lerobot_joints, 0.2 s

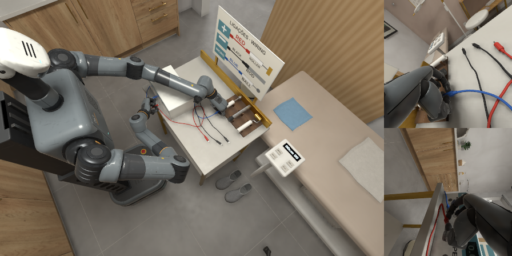R joints 54 34 -108 113 -35 -54 53, 376 119 843, 72 10 -68, 5 98 20, 0, tips 17 35 108, 25 57 109, 6 45 63, -14 43 56. L joints 61 11 -62 52 64 -40 -18, 687 -85 830, 13 2 -99, -46 89 -4, 0, tips 15 -35 107, 25 -54 110, 6 -45 63, -14 -43 56. Torso joints 681. Base. Camera 293 -487 1827, 19 35 -92, 88 -47 0
{"right_j1.pos": 53.6, "right_j2.pos": 33.6, "right_j3.pos": -108.2, "right_j4.pos": 113.4, "right_j5.pos": -35.2, "right_j6.pos": -53.8, "right_j7.pos": 52.8, "right_grip.pos": 0, "right_thumb_x.pos": 16.7, "right_thumb_y.pos": 34.9, "right_thumb_z.pos": 107.9, "right_index_x.pos": 24.8, "right_index_y.pos": 56.7, "right_index_z.pos": 109.2, "right_middle_x.pos": 5.6, "right_middle_y.pos": 44.9, "right_middle_z.pos": 63.2, "right_ring_x.pos": -13.5, "right_ring_y.pos": 42.6, "right_ring_z.pos": 56.0, "left_j1.pos": 60.9, "left_j2.pos": 11.2, "left_j3.pos": -62.5, "left_j4.pos": 52.0, "left_j5.pos": 64.3, "left_j6.pos": -40.4, "left_j7.pos": -18.1, "left_grip.pos": 0, "left_thumb_x.pos": 14.9, "left_thumb_y.pos": -35.4, "left_thumb_z.pos": 107.0, "left_index_x.pos": 24.5, "left_index_y.pos": -54.0, "left_index_z.pos": 109.7, "left_middle_x.pos": 5.6, "left_middle_y.pos": -45.2, "left_middle_z.pos": 63.5, "left_ring_x.pos": -13.6, "left_ring_y.pos": -42.7, "left_ring_z.pos": 56.0, "t1.pos": 680.7, "forward.pos": 0.0, "left.pos": 0.0, "turn_left.pos": 0.0}

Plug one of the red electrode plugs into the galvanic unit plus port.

{"right_j1.pos": 53.5, "right_j2.pos": 33.4, "right_j3.pos": -108.0, "right_j4.pos": 112.6, "right_j5.pos": -35.2, "right_j6.pos": -53.1, "right_j7.pos": 53.1, "right_grip.pos": 0, "right_thumb_x.pos": 19.6, "right_thumb_y.pos": 43.9, "right_thumb_z.pos": 102.9, "right_index_x.pos": 23.8, "right_index_y.pos": 48.7, "right_index_z.pos": 105.1, "right_middle_x.pos": 5.6, "right_middle_y.pos": 44.9, "right_middle_z.pos": 63.4, "right_ring_x.pos": -13.4, "right_ring_y.pos": 42.2, "right_ring_z.pos": 56.0, "left_j1.pos": 61.4, "left_j2.pos": 10.7, "left_j3.pos": -62.3, "left_j4.pos": 50.7, "left_j5.pos": 65.2, "left_j6.pos": -40.3, "left_j7.pos": -19.3, "left_grip.pos": 0, "left_thumb_x.pos": 19.9, "left_thumb_y.pos": -54.1, "left_thumb_z.pos": 97.1, "left_index_x.pos": 22.6, "left_index_y.pos": -36.4, "left_index_z.pos": 96.8, "left_middle_x.pos": 5.6, "left_middle_y.pos": -45.2, "left_middle_z.pos": 63.6, "left_ring_x.pos": -13.6, "left_ring_y.pos": -42.6, "left_ring_z.pos": 56.0, "t1.pos": 680.7, "forward.pos": 0.1, "left.pos": 0.0, "turn_left.pos": 0.0}
